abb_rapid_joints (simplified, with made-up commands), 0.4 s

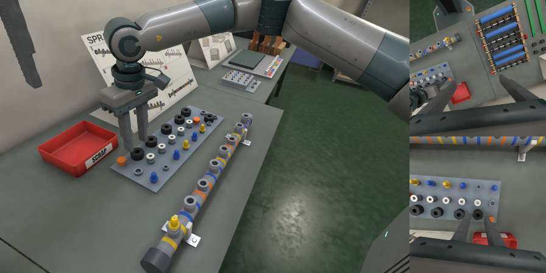R joints 102 16 -108 85 -77 77 -120, 653 -38 63, 0 0 -100, -11 99 0, 40. L joints 125 37 -103 92 -62 98 -126, 594 222 319, 0 0 -100, 0 100 0, 128. Torso joints 562. Base. Camera 243 244 470, 45 -65 -61, -77 -63 10
T_ROB_R: MoveAbsJ [101.7,15.8,-107.6,84.9,-77.5,77.0,-120.3], v10, fine, tool0;
T_ROB_R: g_MoveTo 39.5;
T_ROB_L: MoveAbsJ [124.9,37.0,-102.6,92.1,-62.3,98.0,-126.0], v10, fine, tool0;
T_ROB_L: g_MoveTo 128.0;
Set_torso [561.8];
Set_base [0.0,0.0,0.0];

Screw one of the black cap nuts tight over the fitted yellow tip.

T_ROB_R: MoveAbsJ [100.5,15.8,-108.6,85.2,-78.4,75.3,-112.7], v50, fine, tool0;
